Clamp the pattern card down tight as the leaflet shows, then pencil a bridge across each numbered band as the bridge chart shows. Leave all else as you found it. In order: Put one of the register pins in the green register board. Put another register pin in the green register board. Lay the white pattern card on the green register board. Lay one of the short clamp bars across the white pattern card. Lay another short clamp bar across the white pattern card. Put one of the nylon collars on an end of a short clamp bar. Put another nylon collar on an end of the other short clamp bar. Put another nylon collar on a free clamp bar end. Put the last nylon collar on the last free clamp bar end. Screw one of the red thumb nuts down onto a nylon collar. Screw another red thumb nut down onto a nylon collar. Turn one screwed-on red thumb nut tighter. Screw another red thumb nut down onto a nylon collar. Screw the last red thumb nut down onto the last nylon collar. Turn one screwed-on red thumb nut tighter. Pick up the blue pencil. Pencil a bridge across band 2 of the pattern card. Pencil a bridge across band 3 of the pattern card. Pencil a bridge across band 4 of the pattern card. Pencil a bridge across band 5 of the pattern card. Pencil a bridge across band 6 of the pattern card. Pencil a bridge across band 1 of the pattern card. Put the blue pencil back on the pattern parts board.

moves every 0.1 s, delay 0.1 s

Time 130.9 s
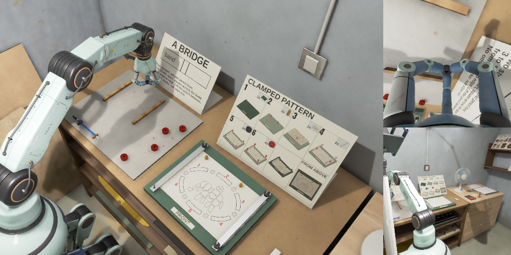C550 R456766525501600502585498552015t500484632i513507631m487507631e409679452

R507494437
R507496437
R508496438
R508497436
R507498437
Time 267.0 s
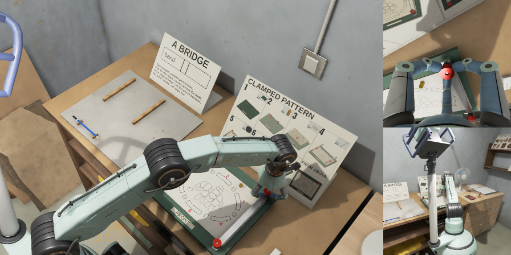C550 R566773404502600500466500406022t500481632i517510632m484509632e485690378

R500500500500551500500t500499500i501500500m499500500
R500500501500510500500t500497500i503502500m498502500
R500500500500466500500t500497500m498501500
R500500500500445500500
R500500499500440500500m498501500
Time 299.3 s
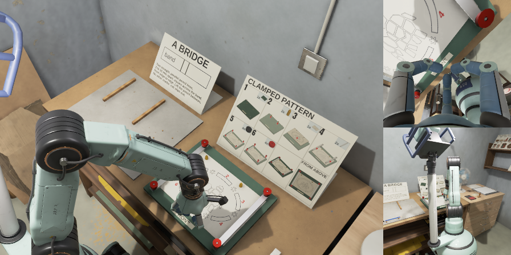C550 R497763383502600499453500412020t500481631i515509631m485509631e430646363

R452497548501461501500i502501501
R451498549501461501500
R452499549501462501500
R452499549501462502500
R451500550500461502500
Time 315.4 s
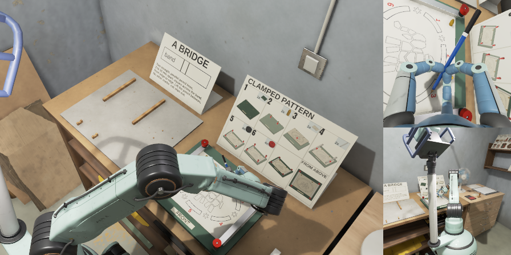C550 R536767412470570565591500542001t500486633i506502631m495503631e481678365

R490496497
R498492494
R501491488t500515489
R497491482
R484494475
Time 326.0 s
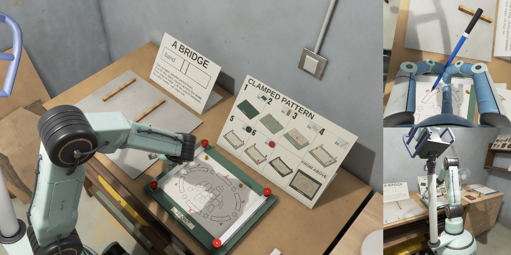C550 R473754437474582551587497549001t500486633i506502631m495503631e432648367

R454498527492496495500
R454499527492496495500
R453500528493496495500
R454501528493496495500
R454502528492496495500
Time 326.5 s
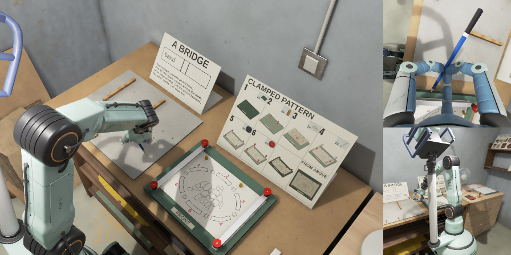C550 R447754452480591536583496556001t500486633i506502631m495503631e427647367

R454504528491496495500
R454505527492496495500
R453506528492495494500
R453507528491495494500
R454508527491496495500
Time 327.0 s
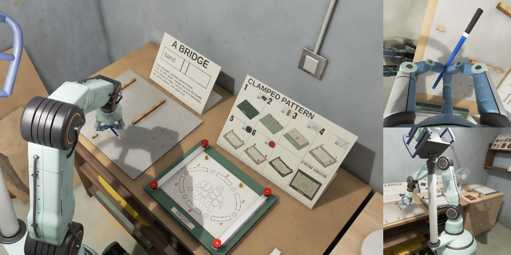C550 R422756466489597520577496563001t500486633i506502631m495503631e424651383

R454510527491496495500
R457513526492495494500
R467525519494496496500
R479536512496498498500
R491534505
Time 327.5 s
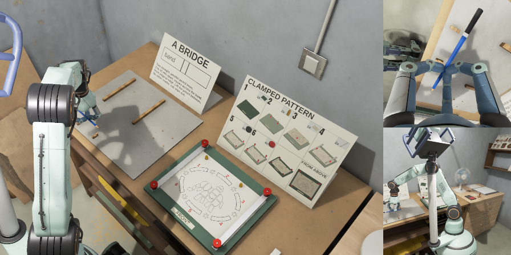C550 R401766479497600504572499569001t500486633i506502631m495503631e416662403

R498525501
R501513500
R501505500
hold
hold
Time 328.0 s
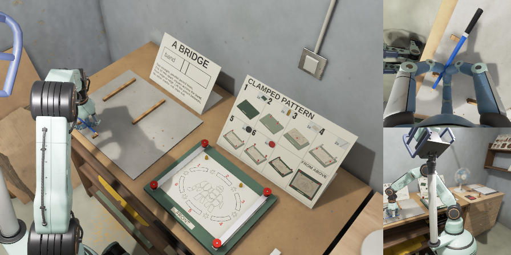C550 R400775480497600503572500569001t500486633i506502631m495503631e416665407

R500488500
R501476499
R510466496502501501500
R522462492504502503500
R539470486506503505500
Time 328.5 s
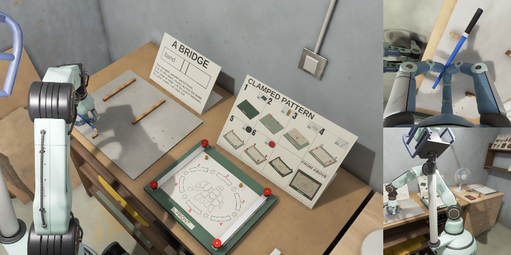C550 R403764479496600506573499568001t500486633i506502631m495503631e418659398

R553481481509504506500
R559489479510505506500
R560490479510506507500
R560491479509505507500
R559492479509505506500
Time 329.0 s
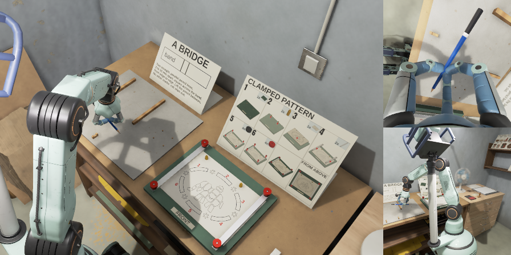C550 R432755469485596524579497562001t500486633i506502631m495503631e428651379

R559494479510505506500
R560496478510505507500
R560498479510505506500
R561501479510505506500
R560502479510505507500
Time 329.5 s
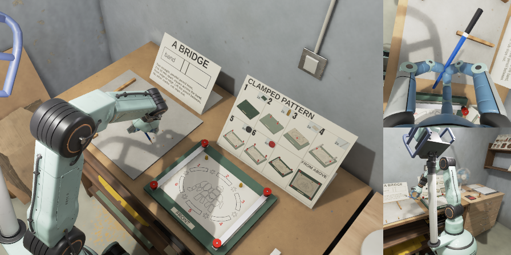C550 R464752457476587543585497553001t500486633i506502631m495503631e435651374

R559503479510505507500
R560504479510506506500
R558505479509505506500
R550511482508504505500
R541518486507504504500
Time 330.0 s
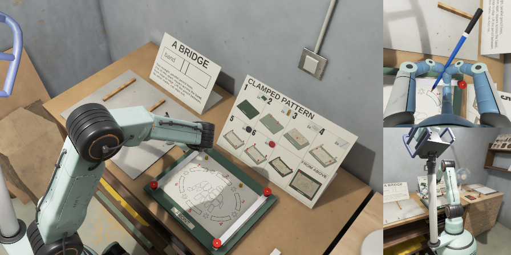C550 R493753447471576559589499546001t500486633i506502631m495503631e450657375

R523521492504503503500
R508520496
R501512500
R499505500
hold
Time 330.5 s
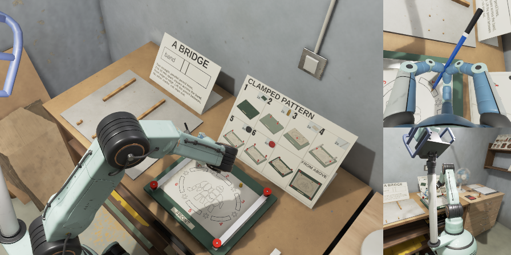C550 R505763443470570565591500542001t500486633i506502631m495503631e462665377

hold
R499503503500500499500
R498506506
R497507507501500499500
R497506507
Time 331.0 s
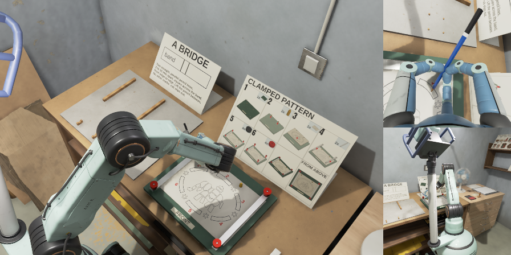C550 R504764445470570565591499542001t500486633i506502631m495503631e462665378

R497506507500500500500
R498507506
R499505503
R499502500
R499500492
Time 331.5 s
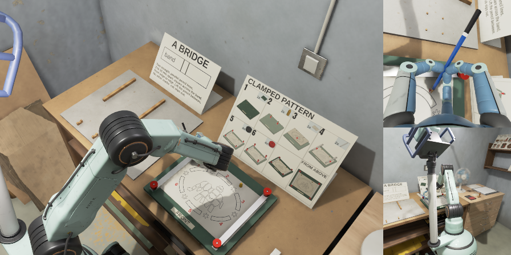C550 R503767448470570565591499542001t500486633i506502631m495503631e463666379

R500499485
R501497486
R503493491
R505489492
R505488491
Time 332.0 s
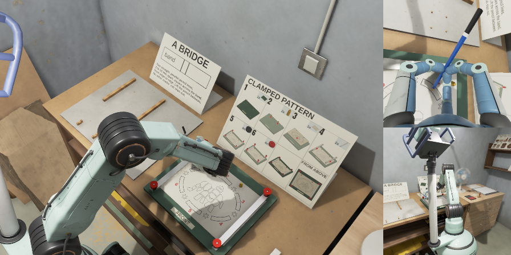C550 R504765442471570565591499542001t500486633i506502631m495503631e461664376

R503492494
hold
R501500500
hold
R499498500
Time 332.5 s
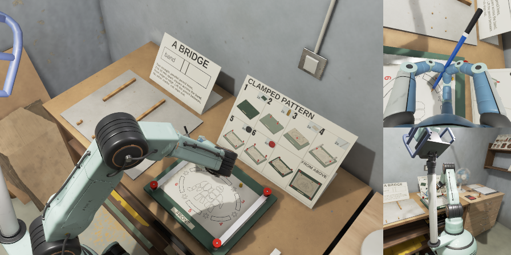C550 R505762440471570565591499542001t500486633i506502631m495503631e461664375

R496488502497498498500
R491479504494497496500
R475479510492496494500
R460486516491496494500
R452492519491496495500
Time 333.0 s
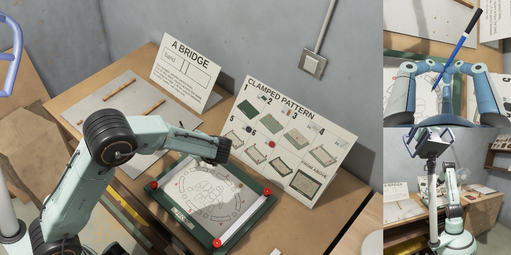C550 R497755443473578557588497547001t500486633i506502631m495503631e449656375

R450496519492496495500
R448498520493497495500
R449498520493497495500
R448498520493496496500
R448499520492496496500
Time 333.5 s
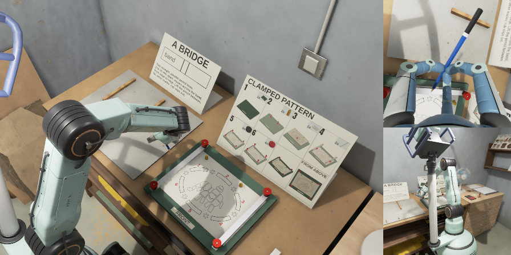C550 R470754453478587543585495552001t500486633i506502631m495503631e434650373

R449501519492496495500
R449501520492496495500
R449503520492496495500
R449505520492496495500
R448506520492496495500
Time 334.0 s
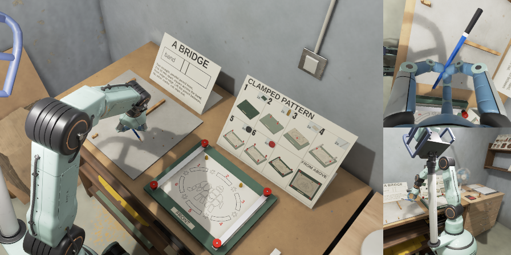C550 R442755463485595528581496559001t500486633i506502631m495503631e428650377

R448506520491496495500
R449507520491496494500
R449507520491496494500
R450508520492496495500
R452513519492496495500
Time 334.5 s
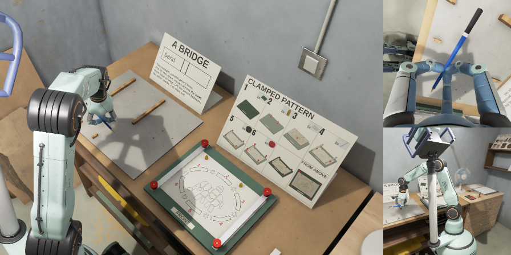C550 R414758474494599511576497565001t500486633i506502631m495503631e421656393

R463526514494497496500
R477536508496498498500
R490535504
R497527501
R500514499
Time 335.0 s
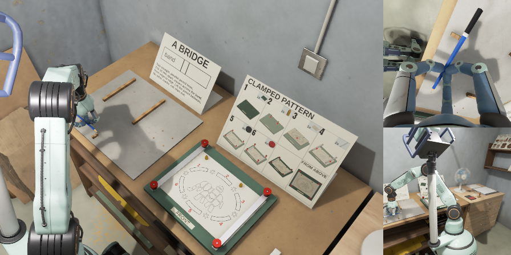C550 R400773479499600502573499569001t500486633i506502631m495503631e415665407

hold
hold
hold
R501507501
R501513501
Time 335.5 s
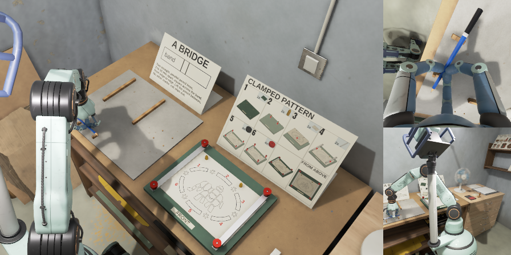C550 R400776479499600503573499569001t500486633i506502631m495503631e415666408

R500513500
R500509500t500511492i485492487m515492487
R500505500t500504497i494497496m506497496
Rt500499500i501500500m499500500
Rt500497500i503501500m497501500
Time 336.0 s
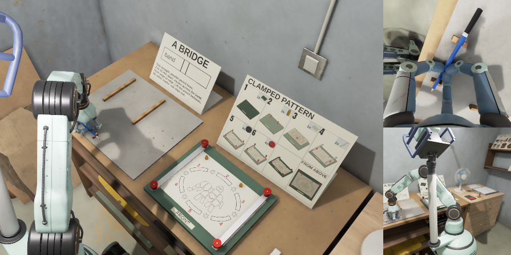C550 R400781480499600502573499569002t500484633i506502632m495503631e415667410

Rt500496500i504502500m496502500
Rt500490500i510507500m489506500
Rt500492499i510507501m489506501
Rt500499499m492505501
Rt500504499
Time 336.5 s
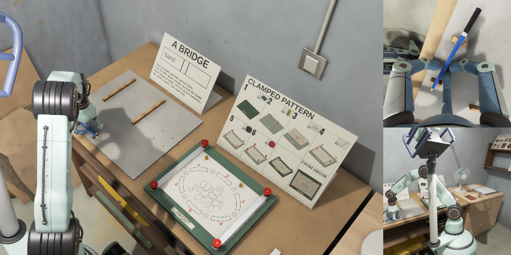C550 R400781480499600502573499569025t500474633i516509632m484509632e415667410

hold
hold
hold
R500491500
R500480499t500495500i505503500m495503500
